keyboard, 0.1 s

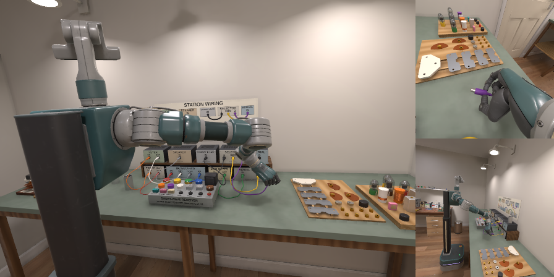R 295 454 930, 30 89 34, 63 9 -77, 2, tips 16 35 106, 20 58 108, 6 46 61, -10 44 54, -22 43 50. Base. Camera 529, -1 21 98, 100 6 0

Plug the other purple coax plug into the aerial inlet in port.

> a4 r4 w2 q1 x2 thumb 0 -3 2 index -1 2 2
